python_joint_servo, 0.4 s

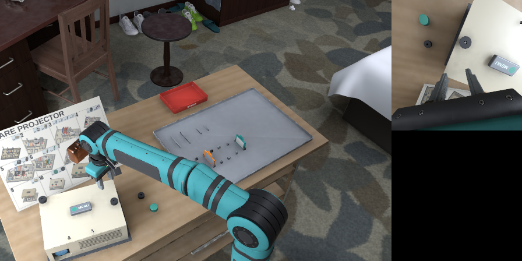R joints 1 -2 104 0 78 -3, 635 -9 142, 0 0 -100, -4 100 0, 40. Camera -11 498 1216, 35 -60 -72, -83 -55 6
arm.servo_j([0.014, -0.031, 1.809, -0.005, 1.364, -0.053])
arm.gripper.move(0.040)

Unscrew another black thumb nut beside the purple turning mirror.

arm.servo_j([-0.122, 0.097, 1.623, 0.000, 1.423, -0.151])
